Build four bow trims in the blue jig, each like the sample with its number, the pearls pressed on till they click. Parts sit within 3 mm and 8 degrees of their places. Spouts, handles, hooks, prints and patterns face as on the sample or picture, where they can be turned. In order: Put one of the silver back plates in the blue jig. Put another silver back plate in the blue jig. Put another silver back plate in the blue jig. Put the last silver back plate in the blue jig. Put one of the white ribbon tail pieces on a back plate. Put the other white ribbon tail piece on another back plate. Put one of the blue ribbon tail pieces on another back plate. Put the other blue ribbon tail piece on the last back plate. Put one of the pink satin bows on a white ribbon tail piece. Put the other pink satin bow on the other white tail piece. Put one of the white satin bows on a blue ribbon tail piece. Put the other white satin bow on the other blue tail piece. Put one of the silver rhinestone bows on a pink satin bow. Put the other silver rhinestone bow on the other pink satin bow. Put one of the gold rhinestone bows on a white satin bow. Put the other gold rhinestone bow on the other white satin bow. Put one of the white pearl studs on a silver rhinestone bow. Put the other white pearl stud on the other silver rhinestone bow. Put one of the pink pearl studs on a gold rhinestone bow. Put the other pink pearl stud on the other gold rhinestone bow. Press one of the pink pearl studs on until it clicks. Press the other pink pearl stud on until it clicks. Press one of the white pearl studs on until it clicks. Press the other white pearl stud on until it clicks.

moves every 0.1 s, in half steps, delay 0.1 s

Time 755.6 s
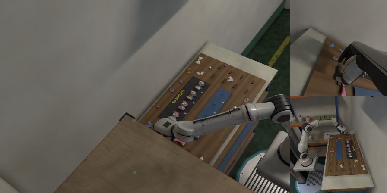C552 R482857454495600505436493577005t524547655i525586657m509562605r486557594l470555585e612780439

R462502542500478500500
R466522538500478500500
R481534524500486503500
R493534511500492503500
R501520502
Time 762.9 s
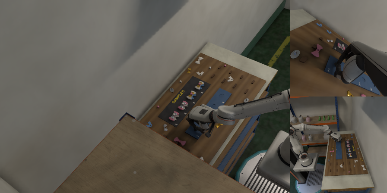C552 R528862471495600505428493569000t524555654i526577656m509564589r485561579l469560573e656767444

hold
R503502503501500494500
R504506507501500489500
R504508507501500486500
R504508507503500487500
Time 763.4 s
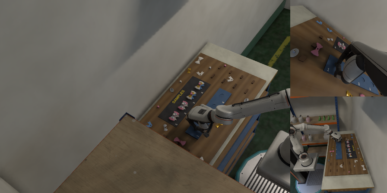C552 R528863472500600505428496569000t524555654i526577656m509564589r485561579l469560573e654767444

R502508506502500493500
R503506503500500497500
R501504502
R500502500
R499502498501500502500
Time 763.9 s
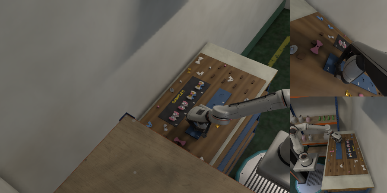C552 R529865473505600506428499569000t524555654i526577656m509564589r485561579l469560573e651768444

R499500498500500503500
R500502500496500508500
R500502500493500511500
R503502500492502512500
R506502501493502511500
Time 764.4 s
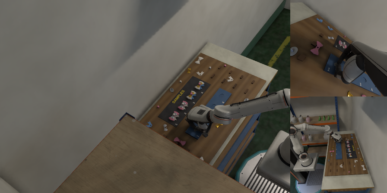C552 R528866472499600503428497569000t524555653i526577656m509564589r485561579l469560573e652767444

R506500501498500507500
hold
hold
R500502500
R500504500
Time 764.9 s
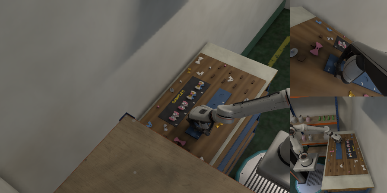C552 R528866472495600501429496570000t524556653i526577656m509564589r485561579l469560573e655767444

hold
hold
Rt501505498i501495498
R502500499t499500500i500499500
Rt500499500i500501500
Rt501498500i500502500
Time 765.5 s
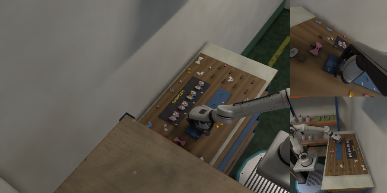C552 R528866472495600501428495570000t524555654i526578656m509564589r485561579l469560573e655767444

R501500502t501498500i500502500
R501496502t500497500i499503500
R501490502t500494500i499507500m500498506r500498505l501497503
R503482500t500495500i499507500m500497510l500498504
R503476500i499504501m500497511r500497510l501497508
R499472498t500499501m499500509l501499505
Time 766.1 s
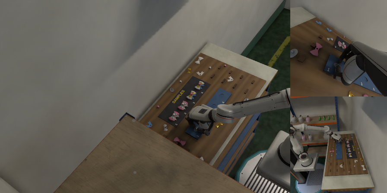C552 R528865472495600501428496570004t524548654i525585656m509562594r485559583l469557575e655767444

R493466488500498500500m499501506r500500505
R486462473500494500500m500500503r500500503l501500502
R475470451500490500500m500500503r500500503l501500502
R465482433500486500500l500500502
R458492418503484500500r500500502l500500502
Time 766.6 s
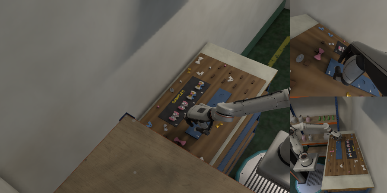C552 R525856466495600501426495567005t524547655i525587657m509561604r486558591l469556582e656767444

R455496410503482500500l501500502
R455500410501482502500
R454504413500484503500r500499501
R462512425498486501500
R470520442498488501500
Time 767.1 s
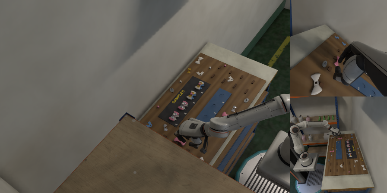C552 R512856443495600504416494554005t524547655i525587657m509561605r486557594l470556584e645768442

R484530464498492501500
R494532484
R500520497
R501506502
hold
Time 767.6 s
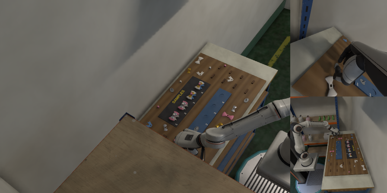C552 R508863433495600503413494549005t524547655i525587657m509561605r486557594l470556584e639769440

hold
R500500510501498502500t500503500i500496500
R500504518t500502499i500497499r500500499
R501510514t501506498i501494497m500500497r500501497l500500498
R502514506t500500499i500498499m500501500r500501500l500499500
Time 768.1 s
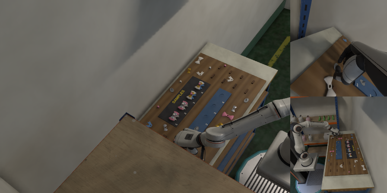C552 R507863435494600504413493548002t524549655i525585657m509561605r486557594l470556584e639769440

R501516502t501503498i501495498m500500499r500500498l500500499
R503516500t500499501i500500501m500500502r500500502l500500502
R503514500t500502500i500498499m500500501r500500499l501500500
R503510500t499499502i499502502m500500502r500500501l501500501
Ri500501501
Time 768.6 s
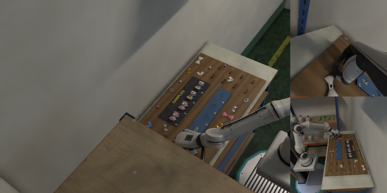C552 R507868436494600504413493549000t525551654i526581656m509561604r486557593l469556584e638770440

hold
hold
hold
Rt500498501i499501500
hold
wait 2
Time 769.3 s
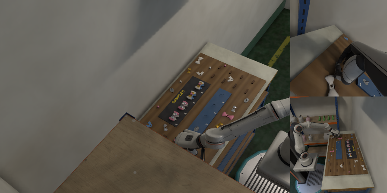C552 R507868436494600504413493549000t524552654i525583656m509561606r486557593l470556584e638770440

hold
Rt500498502
Rt500499501i500499500
Rt500504501i500495501
R501500502t500504500i501495500
Rt500504500i501495500
Rt500499500i500499500
Rt500502498i500497498m500501499r500500499
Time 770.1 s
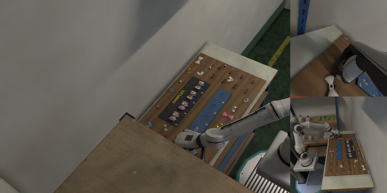C552 R507868436494600504413493549000t524554655i526579657m509561606r486557593l470556584e638770440

Rt501507496i501493496m500500496r500500496l500500497
Rt502511494i502489494m500499495l501500496
Rm500500495r500500496
Rm500500495r500500496l501501496
Rm500500495r500500496
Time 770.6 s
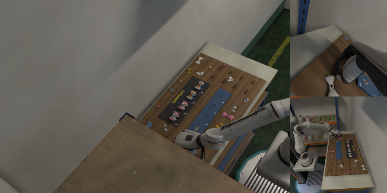C552 R507868436494600504413493549000t525555653i526577656m509561601r486557590l470556581e638770440

Rm500500496r500501496l501501497
R502492499m500500496r500501496l500501497
R502484499m500500496r500501496l500501497
R501476502m500500496r499501496l500501497
R503472503500498500500
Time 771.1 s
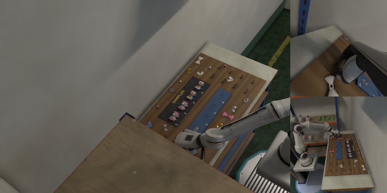C552 R507867436494600504413493549000t525555653i526577656m510562594r486558584l470558576e638770440

R508464509500492500500m500501497r499502498l500501498
R512456518500484500500
R520458530499474498500m500502498r500502498
R528468544499468498500
R531480550499468498500
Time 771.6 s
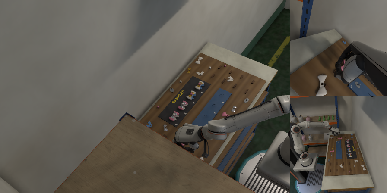C552 R510857439494600503408493538000t525555653i526577656m510563589r486560580l469559573e645768442

R531490550500470500500
R529496548500470500500
R529498548499470498500
R529498548499470498500
R530498546500472500500
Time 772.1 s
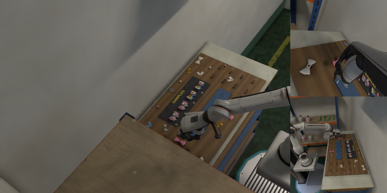C552 R517855452494600501401494509000t525555653i526577656m510564589r486560580l469559573e654767444

R530498546500472500500
R531500547499470498500
R533500553499466498500
R533500553499464498500
R534500555500464500500
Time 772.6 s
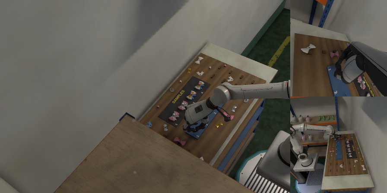C552 R525855465494600499402494480000t525555653i526577656m510564589r486560580l469559573e655767445

R534500555500464500500
R534500555499466498500
R534504555497466497500
R534506555499464498500
R533512553500464497500
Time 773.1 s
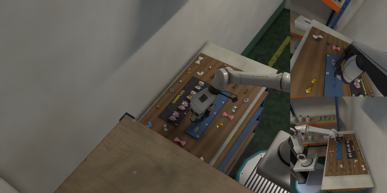C552 R534855479493600496414492449000t525555653i526577656m510564589r486560580l469559573e649768450

R533520550500466497500
R526532538500474497500
R515538519500486497500
R507530505499494496500
R504514502
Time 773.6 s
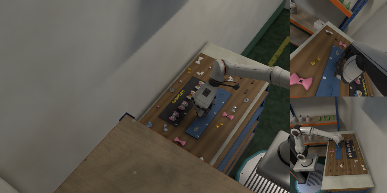C552 R541861490494600495430492429000t525555653i526577656m510564589r486560580l469559573e641770458

hold
hold
R502498499503500497500
R499502496512498493500
R498506491518498488500
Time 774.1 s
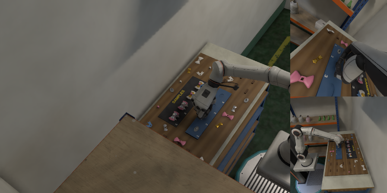C552 R541863491496600495430493429000t525555653i526577656m510564589r486560580l469559573e639771459

R498506494514500491500
R500504497506500498500
R503504500
R502502499
R500502497497500503500
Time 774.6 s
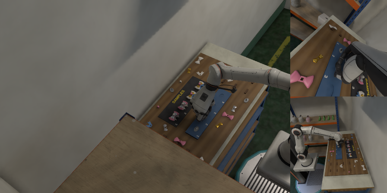C552 R541865490502600504431504428000t525555653i526577656m510564589r486560580l469559573e639770458

R500500497495500504500
R502502499494500505500
R503502500491500508500
R504502502489500509500
R504502502489500509500
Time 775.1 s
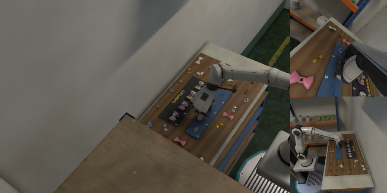C552 R540866490498600499431498428000t525555653i526577655m510564589r486560580l469559573e639771459

hold
hold
hold
R502500499
R502502499
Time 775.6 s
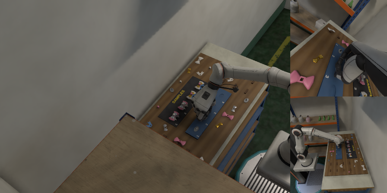C552 R540866490494600494431492428000t525555653i526577656m510564589r486560580l469559573e639771460

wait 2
Rt501505498i501495498
Rt501500500i500499500
Rt500499500i500501500
R503500500t500498500i500502500
R503498500t500498500i500503500
Rt500497500i499503500
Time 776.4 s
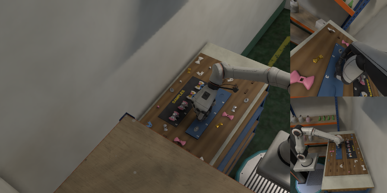C552 R540866490494600494431492428000t524553653i526579656m510564589r486560580l469559573e639771460

Rt500494500i499506500m500499506r500500504l500499502
Rt500494501m500499508r500498505l501497508
Rt500494502i499504501m499499508r500496506l500499506
Rt500495502m499500509r500498507l500499503
Rm500500503l500500502
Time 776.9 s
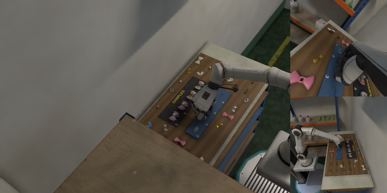C552 R540866490494600495431492428006t524547654i525586656m509562597r486557586l469557579e639771460

Rm500500503r500500506l501500502
R500498500m500500503r500500503
R501490502m500499505r500500503l501500502
R503482500m500500503r500500502l500500502
R503474500t500503500m500500503l500500502
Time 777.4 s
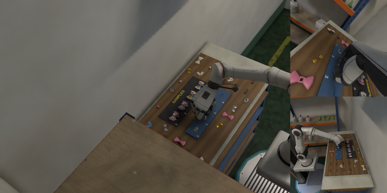C552 R540865490494600495431492428009t524544655i525586657m509561604r486557593l470557582e639771459

R506470501l500499502
R519464508
R537462516500502500500l501499501
R560470526l501500501
R581482532499502498500
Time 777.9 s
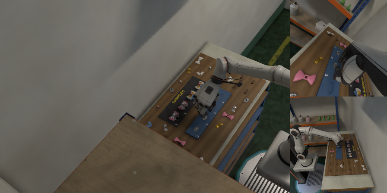C552 R546856492493600495430492429006t524547655i525586657m509561606r486557594l470556584e643770457

R592494536499504498500
R598498541500504497500
R601500544
R601500544499502496500
R601502541499504496500
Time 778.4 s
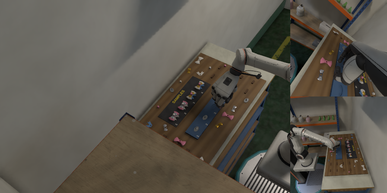C552 R571855503493600495428491431005t524547655i525586657m509561606r486557594l470556585e652768452

R600502540
R598504541501502494500
R593506540501502494500
R579516533499502496500
R560526526499502496500
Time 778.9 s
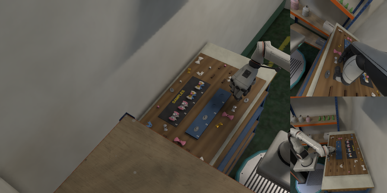C552 R597855514493600495426491433005t524547655i525586657m509561606r486557594l470556585e656767449

R535534515
R515532506
R507520502
R503506500
hold
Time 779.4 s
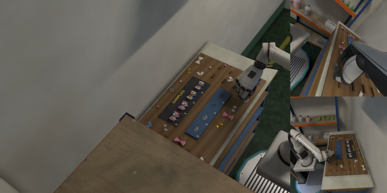C552 R604862517494600495425492434005t524547655i525586657m509561606r486557594l470556585e656768453

hold
R495502497t500504500i500496500
R490506498502498499500t500503499i500497499m500501499r500500499
R493512498i500498500m500501500r500501500
R499516498t500502499i500497499
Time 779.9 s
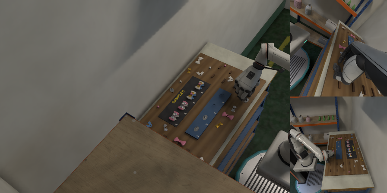C552 R603863517495600495426494433002t524550655i525584657m509562605r486557593l470556585e655768453

R502518499t500506497i501493497m500500497r500501497l500500497
R502518499t500499500i500498499m499500500r499500500l500499500
R500514500t500499501i500501501r500499501
R500510500l500500502
Rm500500501r500500501
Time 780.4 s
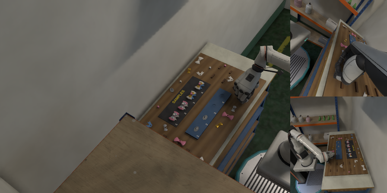C552 R603868517495600495426493433000t524551654i526581656m509562605r486557594l470555584e655768454

R502502499
Ri499501500
hold
Rt500502501i500498501
R502500499t500504501i500496501
hold
R502500499t500504500i501495500
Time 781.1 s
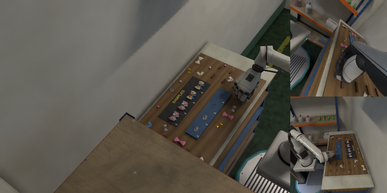C552 R603868517495600495426493433000t524554655i526580657m509562605r486557594l469556585e655768454

Rt500499500i500499500
Rt501503497i501496497m500500499r500500498l501500498
Rt501508495i501492495m500500496r500500496l501500496
Rt502512494i502489494m500500495r500500496l501501496
Rm500500495r500500496l501501496
Rm500500495r500500496l501501496
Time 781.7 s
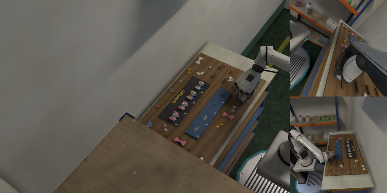C552 R603868516495600495426493433000t524555653i526577656m509562601r486557590l470556581e655768454

Rm500500496r500500496
R500498500m500500496r500501496l500501497
R500492500m500500496r500501496l500501497
R500486500
R500480500m500500496r500501496l500501497
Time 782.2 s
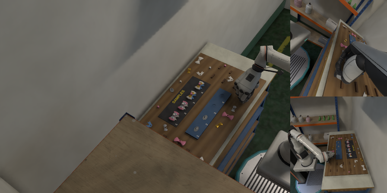C552 R603867516495600495426493433000t525555654i526577656m509562594r486558584l470558576e655768454

R499474498
R493464498m500501497r499501497l500501497
R482458497m500502498r499502498
R460460492500498500500
R439470488
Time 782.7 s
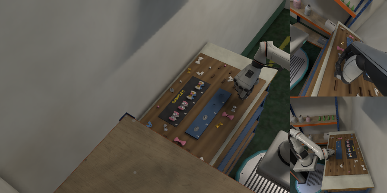C552 R600858516495600496426494433000t525555654i526577656m509563590r486559580l469559572e656768452

R419482486500496500500r500502499
R406492484
R402498482500496503500
R401500483500496503500
R405502485
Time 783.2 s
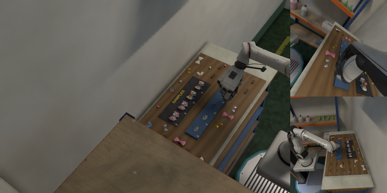C552 R576855512497600495429494430000t525555654i526577656m509564589r486561579l469559572e651768456

R409506484501498504500
R426514486501498504500
R441524489
R465532492
R489532499501500504500
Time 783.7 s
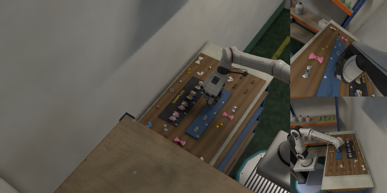C552 R555859508497600495430495429000t525555654i526577656m509564589r486561579l469559572e642771463

R500520500
R503506500
hold
hold
R500504497509498492500
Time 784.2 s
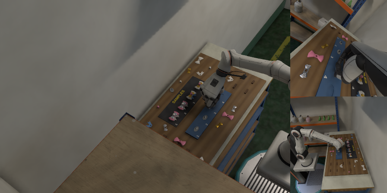C552 R554863508496600495430494429000t525555654i526577656m509564589r486561579l469559572e641771464

R502508496518498488500
R500508497514498491500
R502504499
R500504500
R500502497
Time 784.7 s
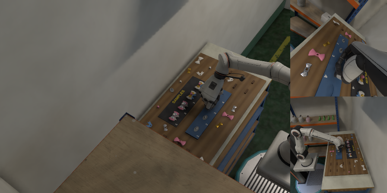C552 R555865508502600504431504428000t525555654i526577656m509564589r486561579l469559572e641771462

R500502497498500501500
R500502497497500503500
R502502499494500505500
R503502500491500508500
R504502502489500509500
